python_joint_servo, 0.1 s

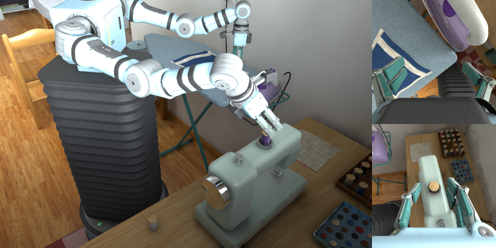R joints 76 27 39 -141 94 -51, 622 -350 358, 49 37 -79, 59 -80 0, 58. L joints 69 0 46 0 -115 0, 552 213 261, 0 0 -100, 0 -100 0, 120. Torso joints 384. Camera 509 -993 819, -12 79 -60, 99 15 0
right.servo_j([1.321, 0.467, 0.678, -2.456, 1.633, -0.887])
right.gripper.move(0.058)
left.servo_j([1.199, 0.000, 0.802, 0.000, -2.001, 0.000])
left.gripper.move(0.120)
torso.move(0.384)

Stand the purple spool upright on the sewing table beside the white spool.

right.servo_j([1.315, 0.466, 0.687, -2.458, 1.629, -0.880])
left.servo_j([1.201, 0.001, 0.798, 0.001, -1.999, 0.000])
